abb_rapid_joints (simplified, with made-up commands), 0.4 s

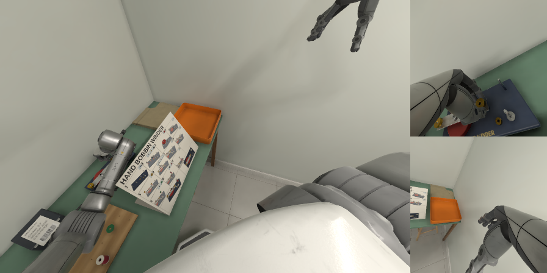R joints -28 91 75 113 101 -98 20, 384 -585 615, 0 0 -100, 100 0 0, 104, tips 9 -10 133, 25 112 135, 7 113 135, -11 113 131. L joints 37 11 -27 66 -10 -90 85, 729 249 64, 0 0 -100, -55 -84 0, 17, tips 16 -34 134, 25 -67 135, 6 -67 134, -11 -44 68. Torso joints 840. Base. Camera 124 -38 736, 59 -29 -76, -45 -90 0
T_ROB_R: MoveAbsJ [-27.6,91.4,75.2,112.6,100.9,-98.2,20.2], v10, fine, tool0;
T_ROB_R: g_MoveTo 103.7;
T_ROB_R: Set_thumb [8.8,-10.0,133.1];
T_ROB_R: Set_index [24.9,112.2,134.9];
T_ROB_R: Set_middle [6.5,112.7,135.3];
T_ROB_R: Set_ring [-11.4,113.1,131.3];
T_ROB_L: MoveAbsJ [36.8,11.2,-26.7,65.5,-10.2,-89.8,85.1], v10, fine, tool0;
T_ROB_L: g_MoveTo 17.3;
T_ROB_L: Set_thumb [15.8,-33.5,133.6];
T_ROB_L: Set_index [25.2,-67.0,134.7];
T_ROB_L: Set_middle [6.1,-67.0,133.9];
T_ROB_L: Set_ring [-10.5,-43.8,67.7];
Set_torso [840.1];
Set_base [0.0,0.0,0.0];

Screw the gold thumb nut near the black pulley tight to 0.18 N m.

T_ROB_R: MoveAbsJ [-27.7,91.4,74.9,112.6,100.8,-97.9,20.1], v10, fine, tool0;
T_ROB_L: MoveAbsJ [30.8,25.1,-32.1,80.7,11.6,-66.7,46.2], v200, fine, tool0;
T_ROB_L: g_MoveTo 1.6;
T_ROB_L: Set_thumb [17.8,-57.0,125.2];
T_ROB_L: Set_index [24.1,-55.6,131.7];
T_ROB_L: Set_middle [6.2,-58.2,130.8];
T_ROB_L: Set_ring [-10.5,-44.8,62.7];
Set_torso [841.1];
Set_base [-0.1,0.0,0.0];
